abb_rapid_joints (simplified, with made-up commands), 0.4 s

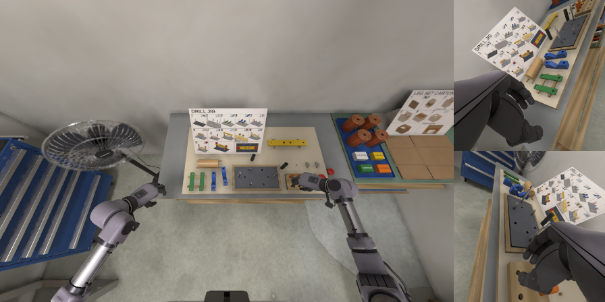R joints -8 37 94 71 -66 -64, 378 -382 104, 0 3 -100, 53 85 2, 22, tips 15 28 124, 22 66 126, 5 65 125, -11 40 66, -27 38 59. L joints -34 41 129 41 -51 -13, 310 320 187, 0 0 -100, -82 57 0, 39, tips 15 -20 125, 23 -74 125, 5 -75 125, -13 -75 122, -34 -75 110. Torso joints 638. Base. Head 0 66. Camera 220 0 928, 41 0 -91, 0 -100 0
T_ROB_R: MoveAbsJ [-8.3,36.5,94.3,70.7,-65.9,-64.0], v10, fine, tool0;
T_ROB_R: g_MoveTo 22.3;
T_ROB_R: Set_thumb [15.0,28.1,123.9];
T_ROB_R: Set_index [22.1,65.6,125.7];
T_ROB_R: Set_middle [5.0,65.2,125.0];
T_ROB_R: Set_ring [-11.3,39.9,65.8];
T_ROB_R: Set_little [-27.1,37.9,59.4];
T_ROB_L: MoveAbsJ [-33.9,41.0,129.1,41.2,-51.4,-13.5], v10, fine, tool0;
T_ROB_L: g_MoveTo 39.5;
T_ROB_L: Set_thumb [15.3,-19.7,124.7];
T_ROB_L: Set_index [22.9,-73.8,125.4];
T_ROB_L: Set_middle [5.0,-74.6,125.2];
T_ROB_L: Set_ring [-13.2,-74.6,121.8];
T_ROB_L: Set_little [-33.9,-75.1,109.5];
Set_torso [637.6];
Set_base [0.0,0.0,0.0];
Set_head [0.0,65.8];

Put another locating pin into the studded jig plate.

T_ROB_R: MoveAbsJ [-4.6,42.8,84.0,77.3,-62.3,-66.1], v300, fine, tool0;
T_ROB_R: Set_thumb [15.1,28.0,123.9];
T_ROB_R: Set_index [21.8,65.6,125.7];
T_ROB_R: Set_middle [5.0,65.3,124.8];
T_ROB_R: Set_ring [-11.4,39.9,65.9];
T_ROB_R: Set_little [-27.1,37.8,59.5];
T_ROB_L: MoveAbsJ [-34.0,41.1,129.2,41.1,-51.4,-13.3], v10, fine, tool0;
T_ROB_L: g_MoveTo 39.8;
T_ROB_L: Set_thumb [15.3,-18.7,124.5];
T_ROB_L: Set_index [23.0,-74.0,125.5];
T_ROB_L: Set_middle [5.0,-74.5,125.3];
T_ROB_L: Set_ring [-13.4,-74.3,121.7];
T_ROB_L: Set_little [-34.1,-74.9,109.5];
Set_base [0.0,-0.1,0.0];
